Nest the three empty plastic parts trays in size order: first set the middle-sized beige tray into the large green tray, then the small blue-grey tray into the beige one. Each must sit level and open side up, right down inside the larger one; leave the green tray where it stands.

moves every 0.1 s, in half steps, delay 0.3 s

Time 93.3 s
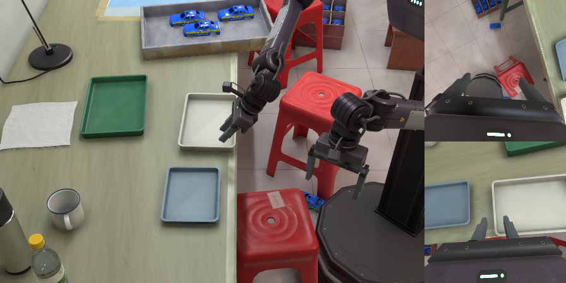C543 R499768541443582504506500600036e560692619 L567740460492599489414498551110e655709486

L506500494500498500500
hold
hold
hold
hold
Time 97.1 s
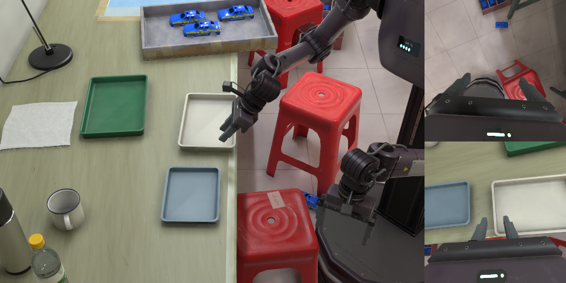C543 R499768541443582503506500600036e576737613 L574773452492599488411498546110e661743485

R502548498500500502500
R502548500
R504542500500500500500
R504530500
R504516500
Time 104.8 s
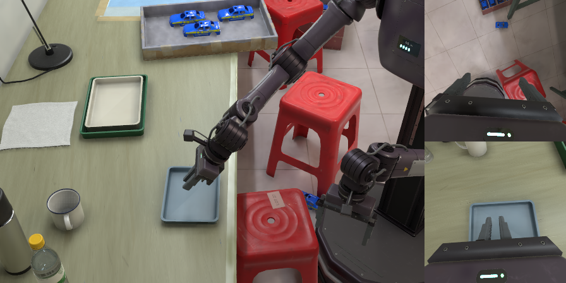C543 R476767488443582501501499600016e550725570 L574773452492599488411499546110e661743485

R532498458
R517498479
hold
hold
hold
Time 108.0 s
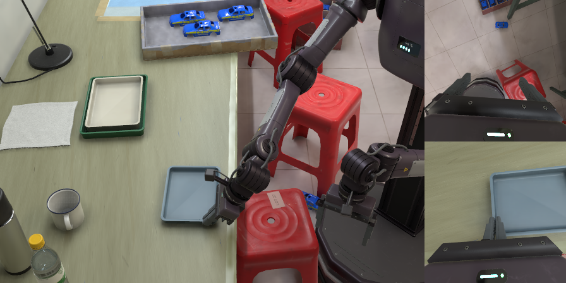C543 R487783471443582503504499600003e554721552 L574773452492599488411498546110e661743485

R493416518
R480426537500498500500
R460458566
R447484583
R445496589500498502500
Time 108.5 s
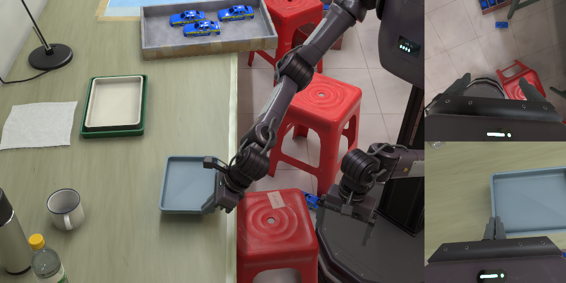C543 R487770473443582502504500600002e552721556 L574773452492599488411498546110e661743485

R445502589
R447504589500498500500
R447502589502498500500
R447502587e492496544
R445502587e490492541
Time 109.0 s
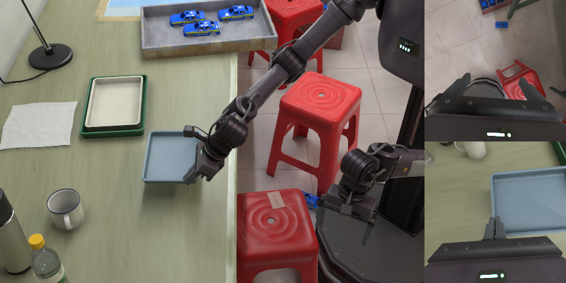C543 R474765492443582501502500600002e549726572 L574773452492599488411498546110e661743485

R445502589500498500500e494494538
R447502589e494494536
R449502587500498500500e492490534
R447502587
R447502589502498500500
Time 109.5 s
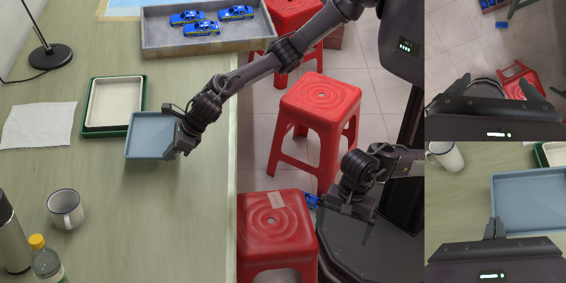C543 R458766516443582500500500600002e549726585 L574773452492599488411498546110e661743485

R447500589502498502500
R447500587500498502500
R447500587
R447500587500498500500
R449500585
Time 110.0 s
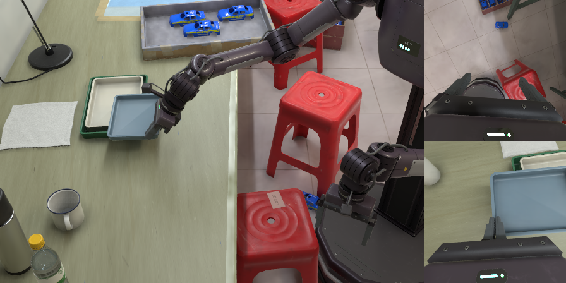C543 R441768544443582499498500600002e546723594 L574773452492599488411498546110e661743485

R451500583502498502500
R458500572
R469498554
R484496533500500500500
hold
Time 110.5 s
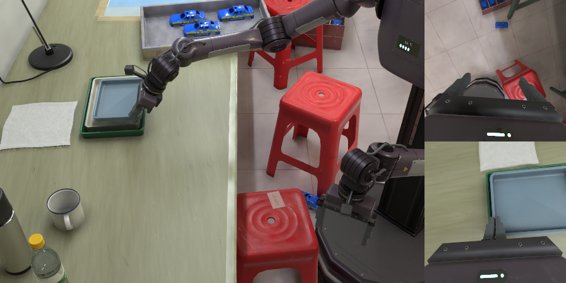C543 R426769568443582497495500600002e541715598 L574773452492599488411498546110e661743485

R504496502
hold
hold
hold
R504496498
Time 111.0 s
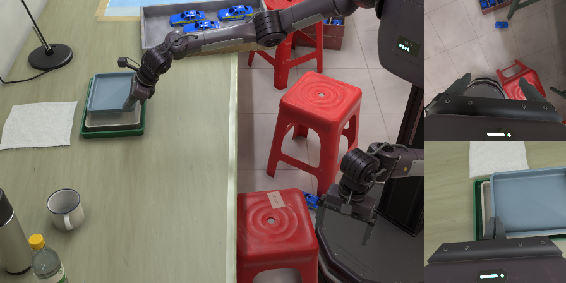C543 R421770576443582497495500600002e538711598 L574773452492599488411498546110e661743485

hold
R506494498
hold
R504496500
hold
R504498498
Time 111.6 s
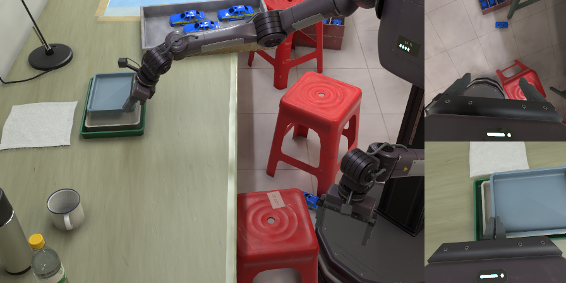C543 R421770575443582497495500600002e538711598 L574773452492599488411499546110e661743485

R504514500
R502530502502498500500
R502538500
R504534500502498502500
R504528500
R504520502
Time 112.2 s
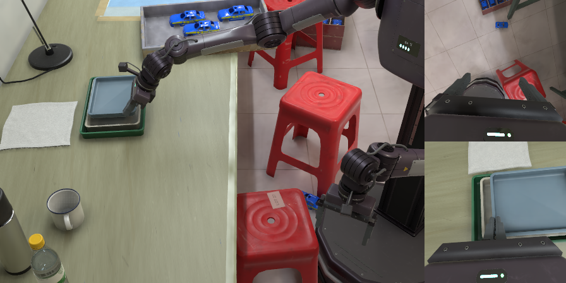C543 R421773575443582497494500600002e537711596 L574773452492599488411498546110e661743485

R506508500
R506498500
hold
hold
R504498500500500500518
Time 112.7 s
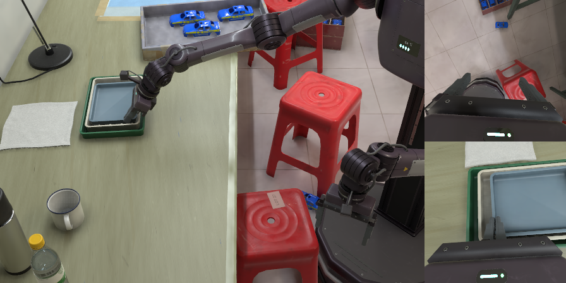C543 R421781575443582497493499600002e537710593 L574773452492599488411498546110e661743485

hold
hold
hold
hold
hold
R506492500
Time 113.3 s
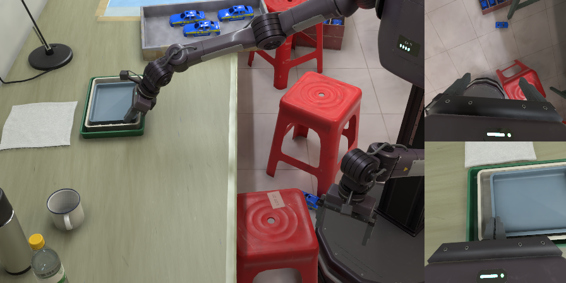C543 R421781576443582497493499600002e537710593 L574773452492599488411498546110e661743485

R506474500
R504452500
R506430500
R514418501
R528416502e508498537
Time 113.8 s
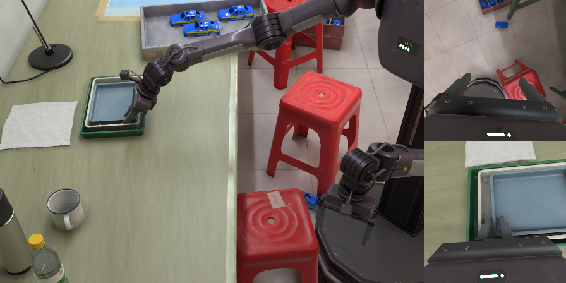C543 R421781575443582497493499600020e537711594 L574773452492599488411498546110e661743485

R540426502e512504537
R540446504
R532464502
R518480501
R508494500
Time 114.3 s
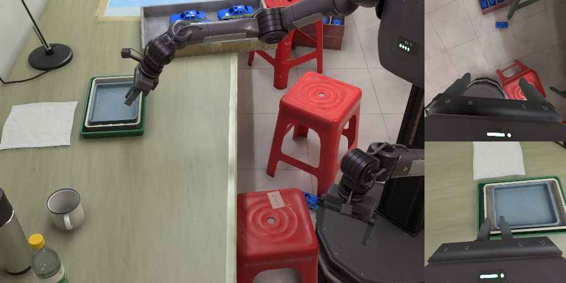C543 R426759576443582497493499600020e540712604 L574773452492599488411499546110e661743485

hold
hold
hold
hold
hold
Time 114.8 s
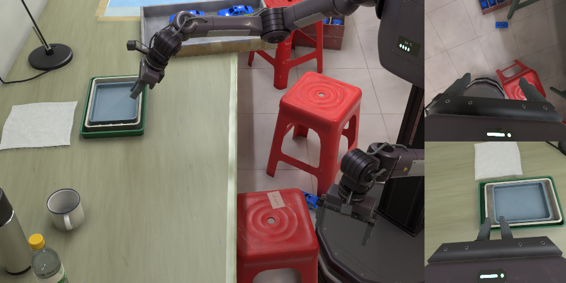C543 R429755576443582497494499600020e542713607 L574773452492599488411499546110e661743485

hold
hold
hold
hold
hold
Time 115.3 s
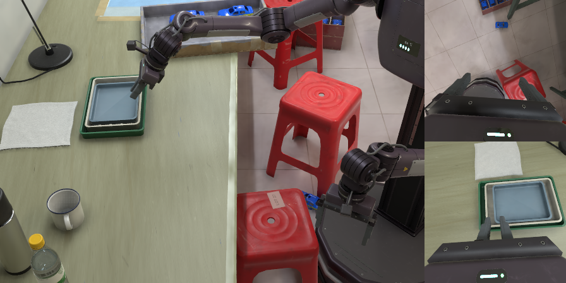C543 R429755576443582497493499600020e542713607 L574773452492599488411498546110e661743485

hold
hold
hold
hold
hold
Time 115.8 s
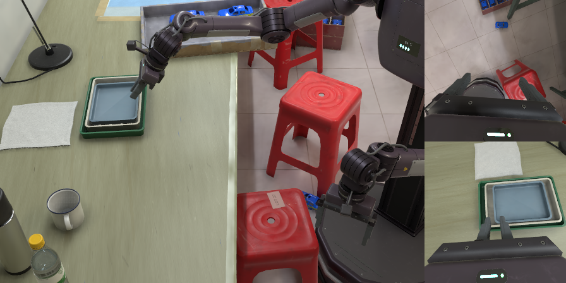C543 R429755576443582497493499600020e542713607 L574773452492599488411498546110e661743485

done
